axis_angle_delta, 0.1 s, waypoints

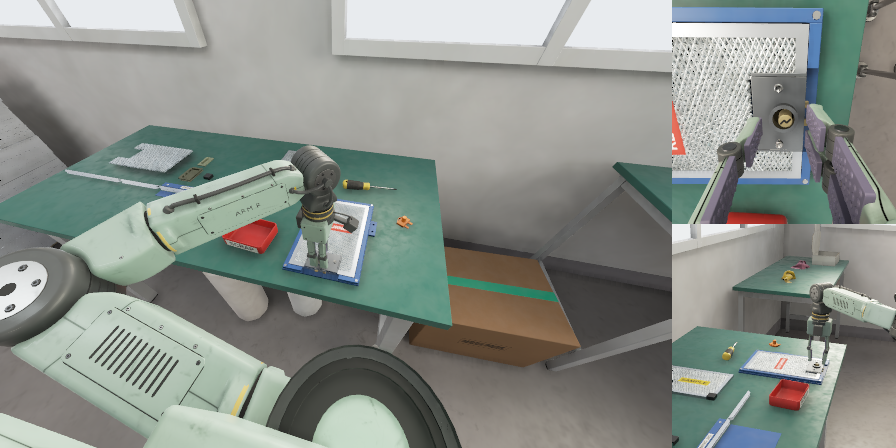R 554 131 61, 0 0 -100, -100 1 0, 41. Base. Head 13 47. Camera 233 18 530, 67 16 -73, 23 -97 0

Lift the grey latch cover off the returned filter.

position: 0.1 0.0 -2.0; rotation: -0.37 0.23 0.90 0.2
base: 0.0 0.0 0.0
head: 0.7 0.0
